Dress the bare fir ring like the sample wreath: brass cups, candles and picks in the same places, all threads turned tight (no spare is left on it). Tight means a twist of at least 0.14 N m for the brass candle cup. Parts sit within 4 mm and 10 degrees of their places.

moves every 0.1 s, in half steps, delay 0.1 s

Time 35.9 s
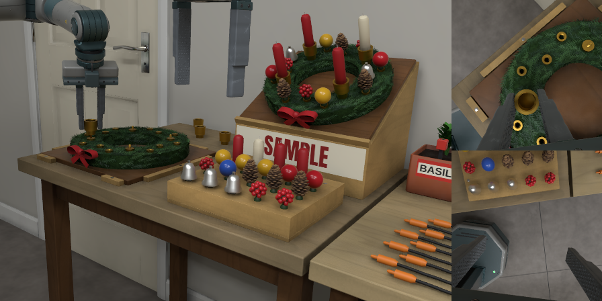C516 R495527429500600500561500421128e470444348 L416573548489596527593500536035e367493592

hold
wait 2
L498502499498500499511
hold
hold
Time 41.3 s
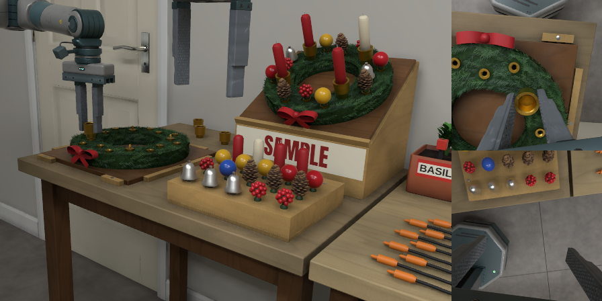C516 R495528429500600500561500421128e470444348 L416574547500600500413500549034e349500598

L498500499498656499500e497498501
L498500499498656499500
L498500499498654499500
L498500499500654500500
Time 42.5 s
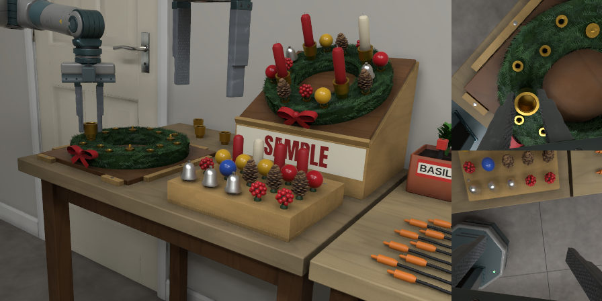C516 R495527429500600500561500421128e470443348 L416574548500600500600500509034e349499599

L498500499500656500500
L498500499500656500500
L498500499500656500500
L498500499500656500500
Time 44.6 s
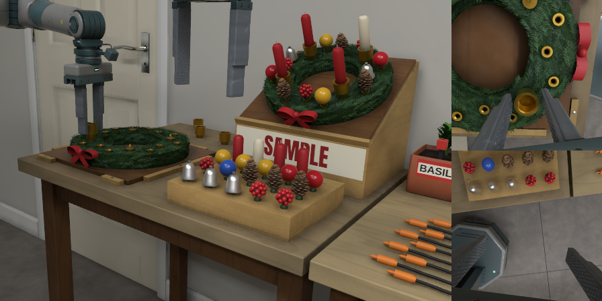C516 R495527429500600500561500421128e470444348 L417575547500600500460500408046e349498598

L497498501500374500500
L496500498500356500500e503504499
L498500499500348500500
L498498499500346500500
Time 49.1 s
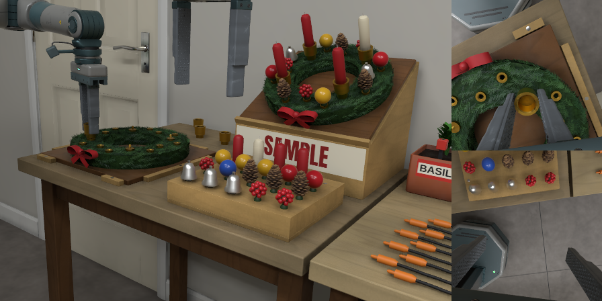C516 R495527429500600500561500421128e470444349 L416575548500600500448500586035e349500599

L498500499498656499500
L498500499498654499500
L498500499498656499500e500498500
L498500499500654500500
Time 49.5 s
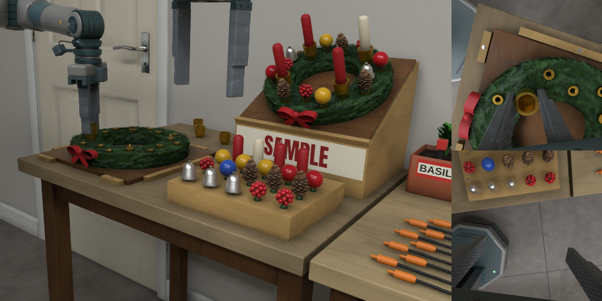C516 R495527429500600500561500421128e470444348 L416575548500600500536500593035e349500599

L498500499500656500500
L498500499500656500500
Re501500503 L498500499500656500500e505498498
L498500499500654500500
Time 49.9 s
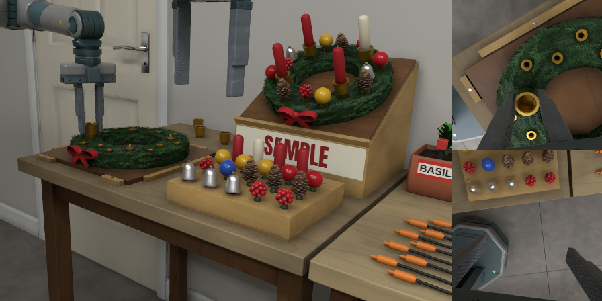C516 R495527429500600500561500421128e471443349 L416575548500600500593500537035e349500599

L498500499500654500500
L498500499500654500500
L498500499500656500500e505494498
L498500499500656500500
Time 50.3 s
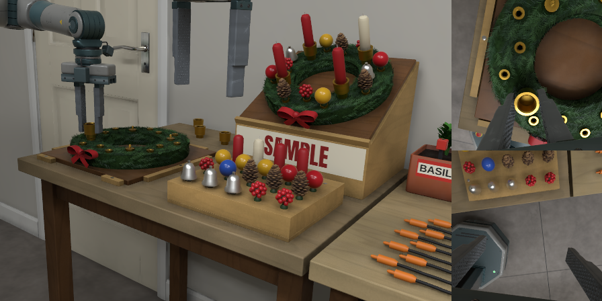C516 R495527429500600500561500421128e470443349 L416575548500600500591500459035e349499599

L498500499500656500500
L498500499500656500500
L498500499500656500500
L498500499500654500500e505496498
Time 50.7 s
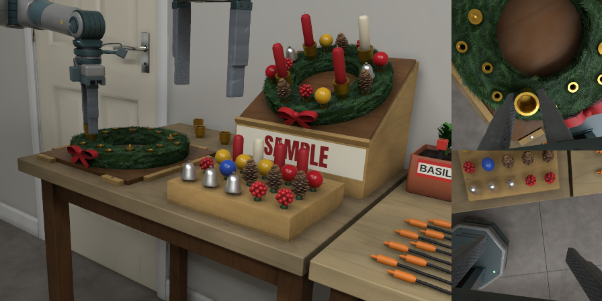C516 R495527429500600500561500421128e470443349 L417575548500600500541500409035e349499598

L498500499500648500500
L498500499500610500500
hold
hold
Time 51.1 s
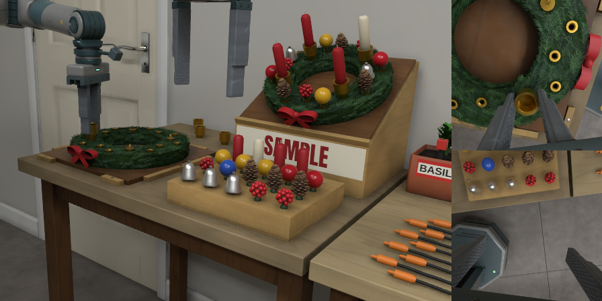C516 R495527429500600500561500421128e470444348 L417575548500600500467500406035e349498598

L498500499500510500500
hold
hold
hold
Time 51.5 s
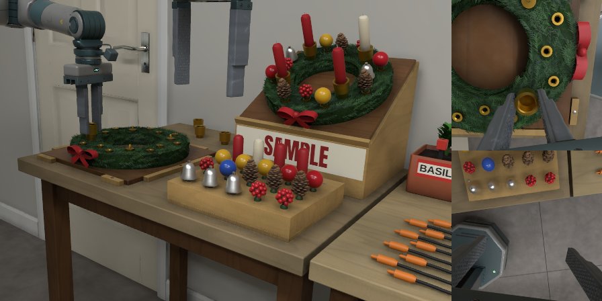C516 R495527429500600500561500421128e470444349 L417575548500600500455500411035e349498598

L498500499500500500511
hold
hold
hold
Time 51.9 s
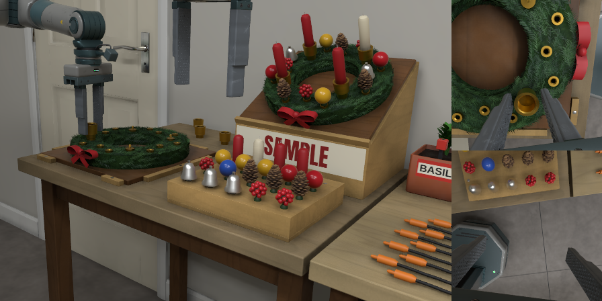C516 R495527429500600500561500421128e470444348 L417575547499600500455500411046e350498598

L497498501500492500500
L497498501500456500500
L497498501500412500500
L498498499500374500500e503502499
L498498499500356500500
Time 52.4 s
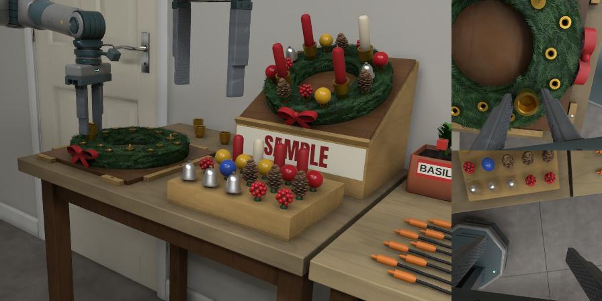C516 R495527429500600500561500421128e470444348 L417575548499600500479500402046e349499598

L498498499500348500500
L496500498500346500500e497502501
L498500499500346500500
L498498499500346500500
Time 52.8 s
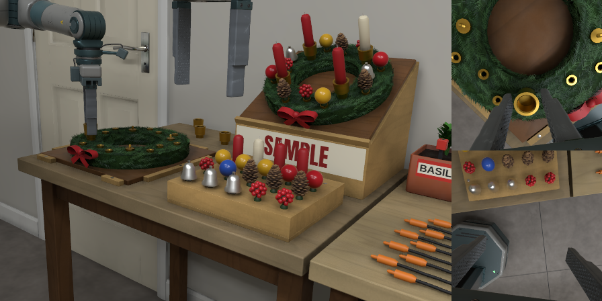C516 R495527429500600500561500421128e470443349 L416575547499600500546500411046e349499598

L498498499500344500500
L497498501500344500500e497502501
L497498501500344500500
L498498499500346500500
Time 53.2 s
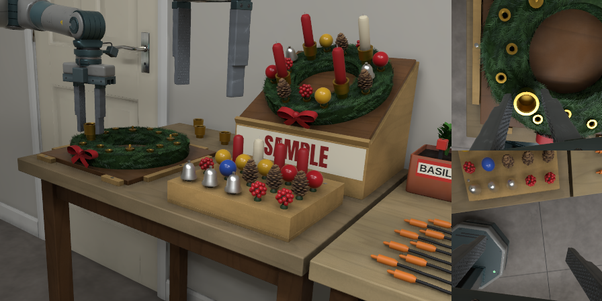C516 R495527429500600500561500421128e470443349 L416575547500600499598500482046e349499599

L498500499500346500500e497502501
L498498499500346500500
L498498499500344500500
L498496499500344500500
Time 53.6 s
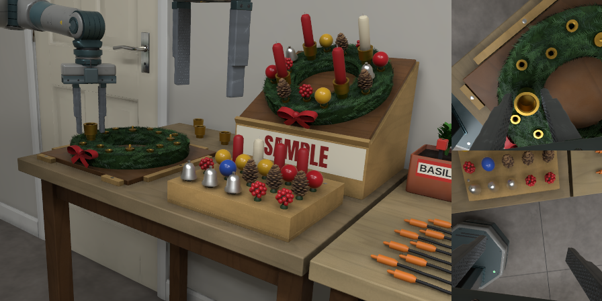C516 R495528429500600500561500421128e470444348 L416575547500600499586500551046e349500599

L498498499500344500500e503502499
L497500501500346500500
L497500501500346500500
L497500501500346500500
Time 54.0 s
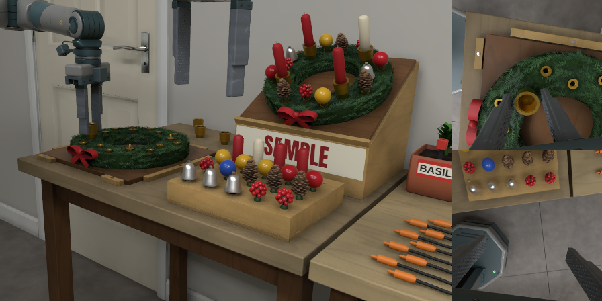C516 R495527429500600500561500421128e470444349 L417575547500600499522501598046e349500599

L498498499500344500500e502504501
L498498499500344500500
L498498499500344500500
L498500499500346500500e504502500
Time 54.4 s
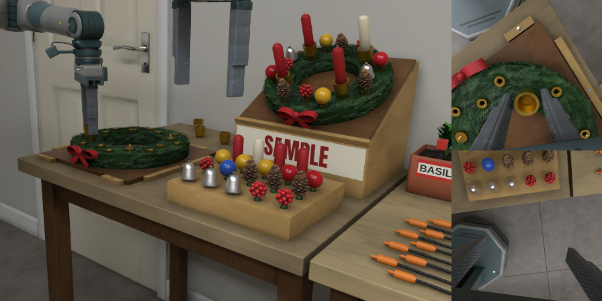C516 R495527429500600500561500421128e470443349 L416575548501600500444501583046e348501599

L498500499502346501500
L497498501502346501500
L497498501500344500500e505502498
L497498501500352500500
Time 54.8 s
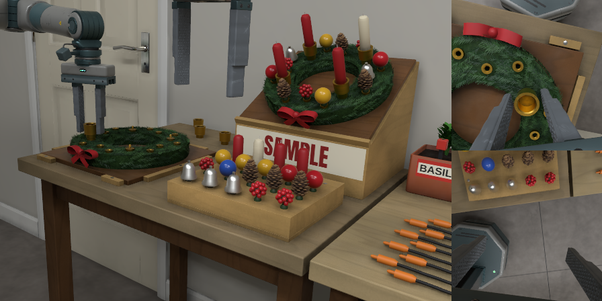C516 R495527429500600500561500421128e470444349 L416575547500600500401500517046e349501598

L498498499500390500500
L498498499500434500500
hold
L498500499500490500460
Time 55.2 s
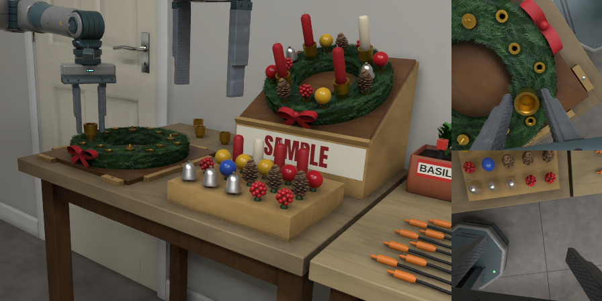C516 R495527429500600500561500421128e470444348 L416575547500600501412500452046e349502598

L498498499500498500460
L497498501500500500460
L497498501500500500490
L497498501500508500490
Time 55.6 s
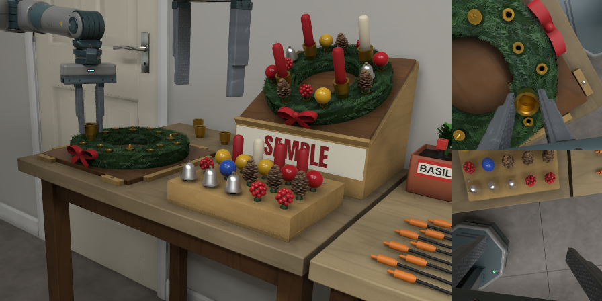C516 R495527429500600500561500421128e470444348 L416575547500600500413500450035e349502598

L498498499500546500490
L498498499500590500500
L498498499500626500500e499496502
L498498499500644500500
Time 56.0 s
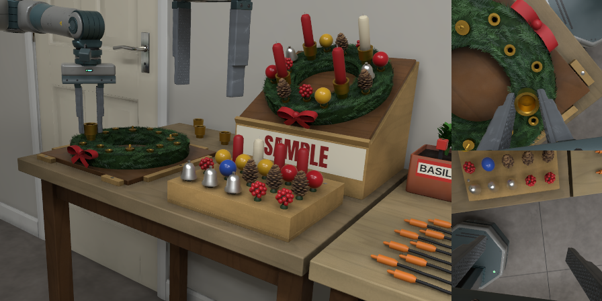C516 R495527429500600500561500421128e470444348 L416575547500600501404500474035e349502598

L498500499500650500500
L498500499500654500500e499496502
L498500499500654500500
L498500499500654500500
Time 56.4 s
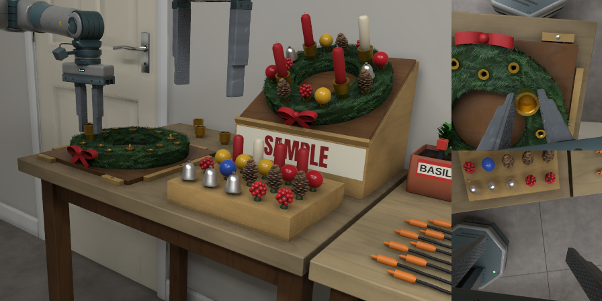C516 R495527429500600500561500421128e470444349 L416575547500600500419500558035e349501599

L498500499500654500500e497494501
L498500499500656500500
L498500499500656500500
L498500499500656500500
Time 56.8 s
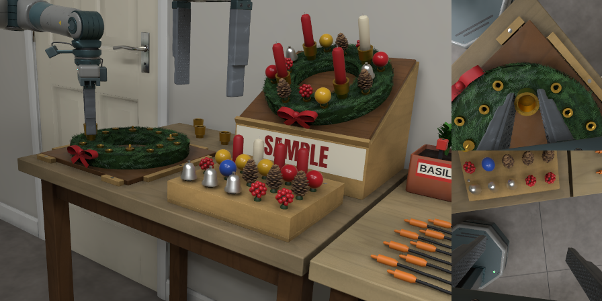C516 R495527429500600500561500421128e470443349 L416575548500600500476500597035e349500599

L498500499500654500500e500496500
L498500499500654500500
L498500499500656500500
L498500499500656500500
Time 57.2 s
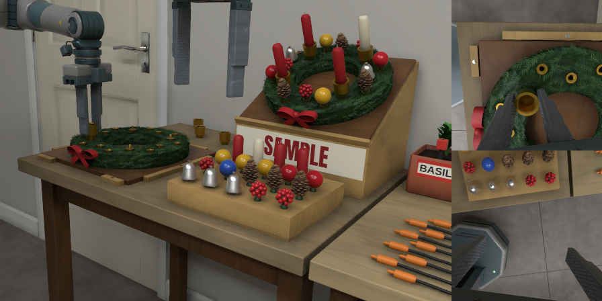C516 R495527429500600500561500421128e470444349 L416575548500600500554500584035e349500599

L498500499500656500500e505496498
L498500499500656500500
L498500499500654500500
L498500499500654500500
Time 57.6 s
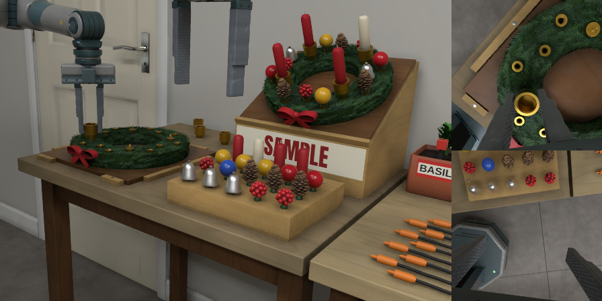C516 R495527429500600500561500421128e470444349 L416575548500600500598500518035e349499599

L498500499500654500500e505498498
L498500499500656500500
L498500499500656500500
L498500499500656500500
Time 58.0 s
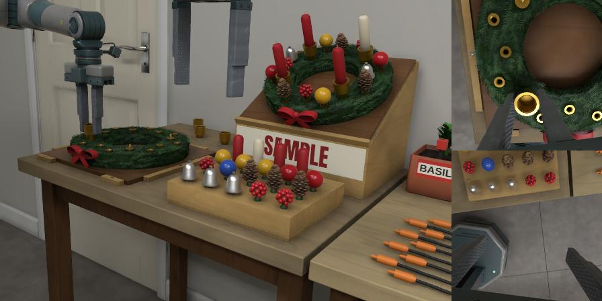C516 R495527429500600500561500421128e470444348 L416575548500600500574500433035e349499598

L498500499500656500500e505496498
L498500499500656500500
L498500499500654500500
L498500499500648500500
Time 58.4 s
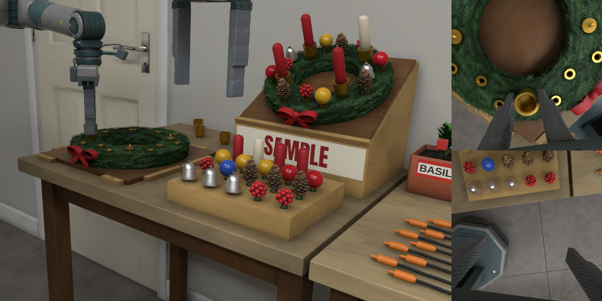C516 R495527429500600500561500421128e470444348 L417575548500600500502500400035e349499598

L498500499500610500500
L498500499500566500500
hold
hold
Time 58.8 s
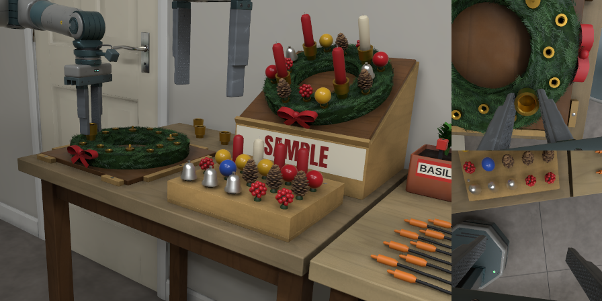C516 R495527429500600500561500421128e470444348 L417575548500600500456500410035e349499598

hold
hold
L498500499500500500511
hold
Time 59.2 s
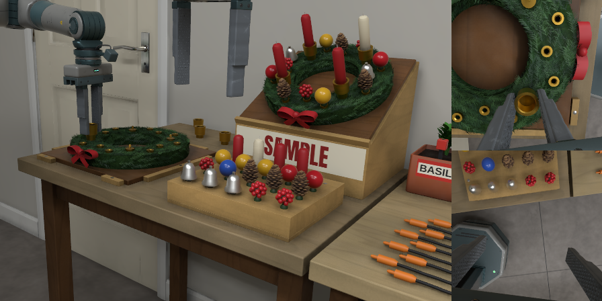C516 R495527429500600500561500421128e470444349 L417575548500600500455500411035e349499598

hold
L497498501
L497498501500494500500e503494499
L497498501500458500500e500494500
L498498499500416500500
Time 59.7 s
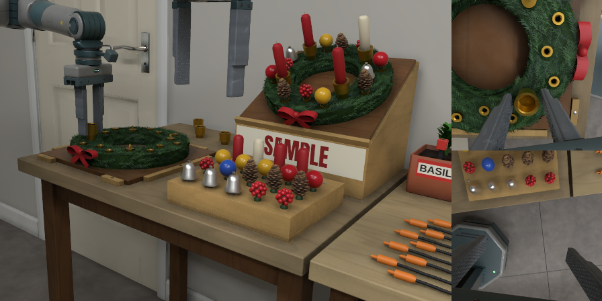C516 R495527429500600500561500421128e470444348 L416575548499600500457500410046e350499598

L498500499500380500500
L498498499500362500500
L497498501500356500500e500502500
L497498501500354500500
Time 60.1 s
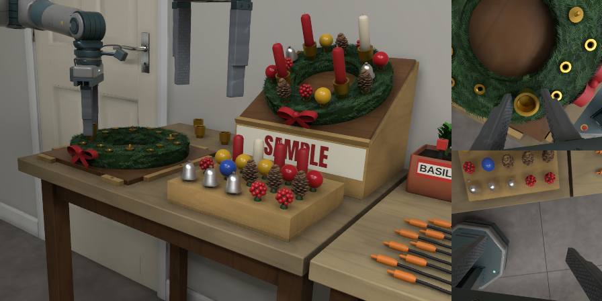C516 R495527429500600500561500421128e470444348 L416575547499600500523500403046e349499598

L498498499500354500500
L498500499500352500500
L498500499500352500500e497502501
L498498499500352500500
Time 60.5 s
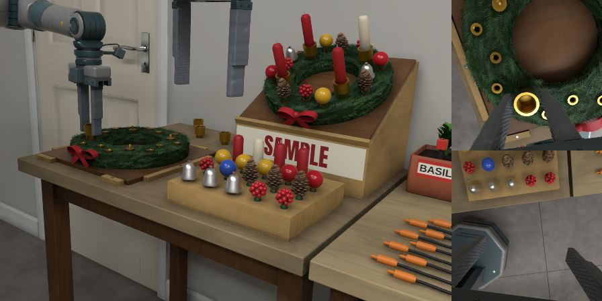C516 R495527429500600500561500421128e470443349 L416575548499600499585500447046e349500598

L498498499500354500500
L498496499500354500500
L498498499500354500500e500502500
L498498499500352500500
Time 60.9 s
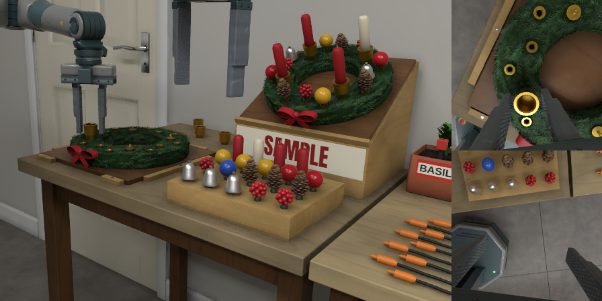C516 R495527429500600500561500421128e470444348 L417575547500600499598501521046e349500598

L498498499500352500500
L498500499500352500500
L497498501500352500500e501504498
L497500501500352500500
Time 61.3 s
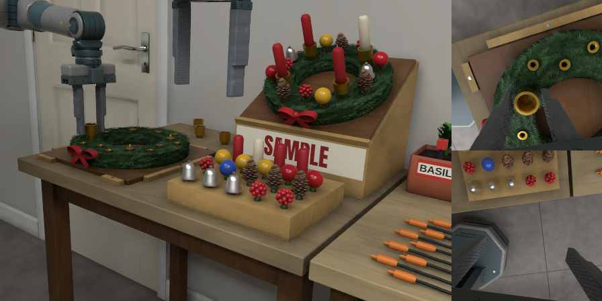C516 R495527429500600500561500421128e470443349 L417575547500600499563501578046e349500599

L497498501500354500500
L498498499500354500500e500500500
L498498499500354500500
L498498499502352501500
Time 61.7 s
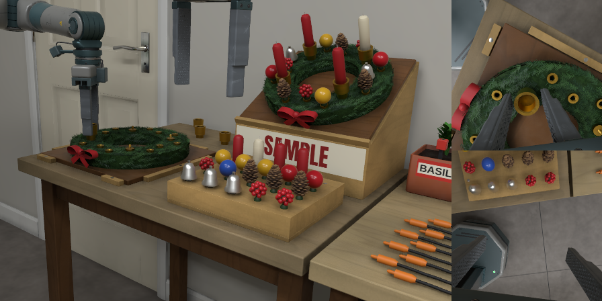C516 R495527429500600500561500421128e470444348 L417575548501600499481501598046e348501599

L498500499502352501500
L498500499500352500500e504504500
L497500501500352500500
L497498501500354500500
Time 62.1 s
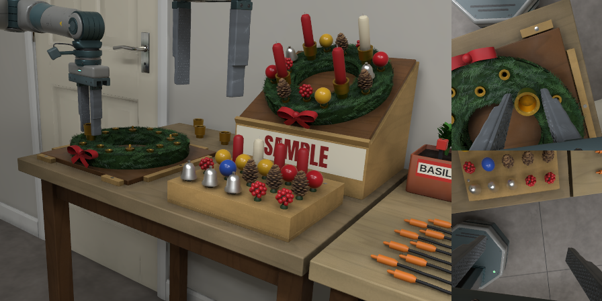C516 R495527429500600500561500421128e470444348 L417575547500600500418500557046e349501599

L497498501500354500500
L498498499500360500500e505504498
L498498499500396500500
L498498499502438501500
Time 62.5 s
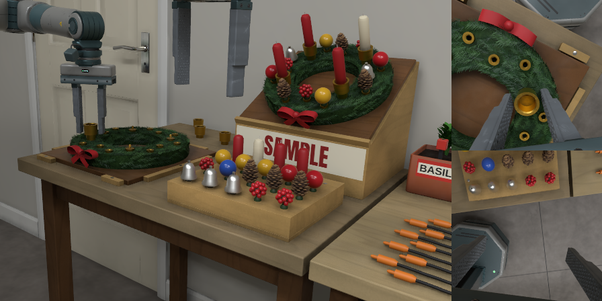C516 R495527429500600500561500421128e470444348 L417575548500600500401500488046e349502599

hold
L498498499500490500460
L497498501500496500460
L498498499500500500465
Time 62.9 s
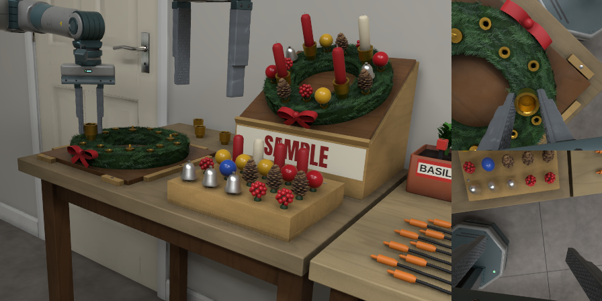C516 R495527429500600500561500421128e470444348 L416575547500600500403500476034e349502598

L497498501500500500500
L497498501500508500500
L498498499500540500500
L498500499500580500500
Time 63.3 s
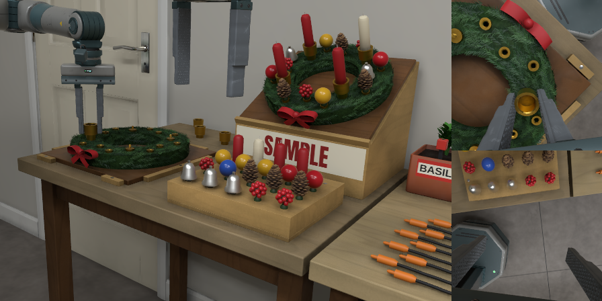C516 R495527429500600500561500421128e470444348 L416575547500600500403500478034e349502598

L498500499500612500500e499496502
L498500499500628500500
L498500499500634500500
L498500499500636500500
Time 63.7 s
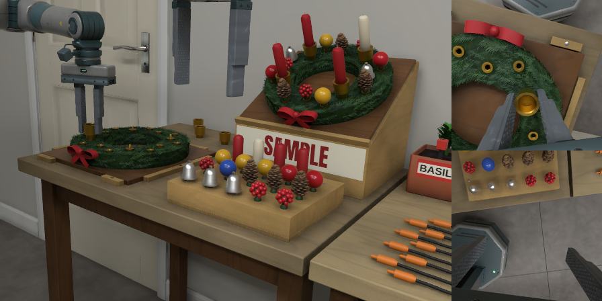C516 R495527429500600500561500421128e470444349 L416575547500600501408500540034e349501598

L498500499498638499500e497498503
L498500499498638499500
L498500499500638500500
L498500499500638500500
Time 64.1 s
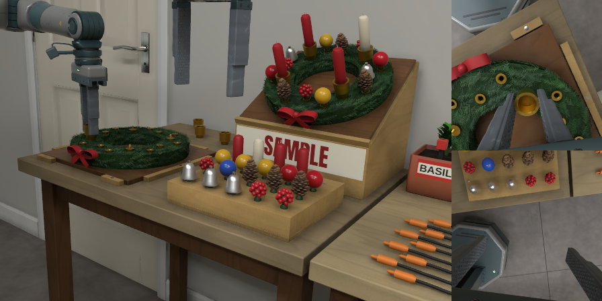C516 R495527429500600500561500421128e470444349 L416575548500600500458500591034e349501599

L498500499498638499500e500498500
L498500499498632499500
L498500499498598499500
L498500499500560500500
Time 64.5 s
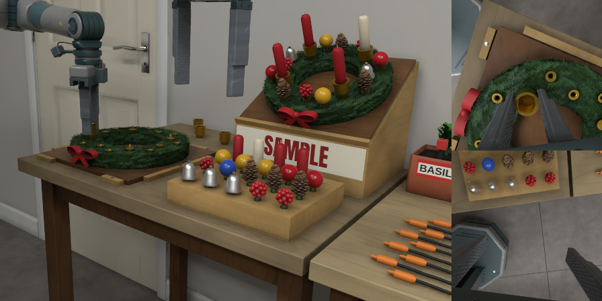C516 R495527429500600500561500421128e470443349 L417575548500600499523500597035e348500599

hold
hold
hold
hold
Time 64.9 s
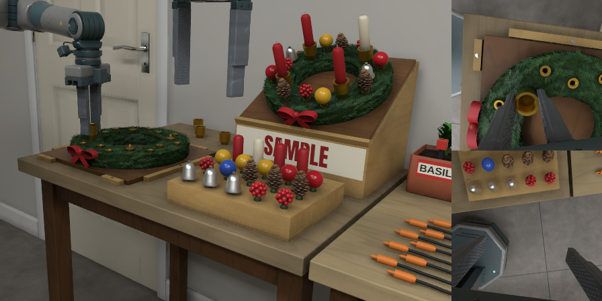C516 R495527429500600500561500421128e470443349 L416575548500600500534500594034e349500599

L498498499500502500512
hold
hold
hold
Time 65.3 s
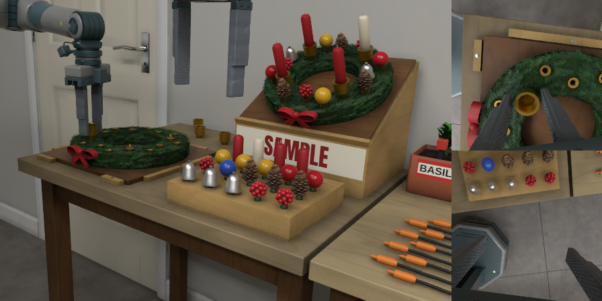C516 R495527429500600500561500421128e470443349 L416575547500600500535500594046e349500599

L498494499
L498476499
L498454499
L498436499
L497430501
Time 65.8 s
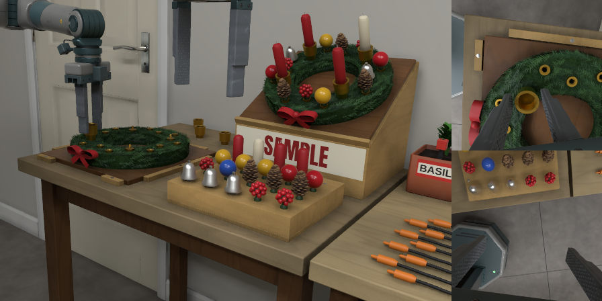C516 R495527429500600500561500421128e470443349 L417572547500600500535500594046e349498599

L497446501
hold
hold
L498494499
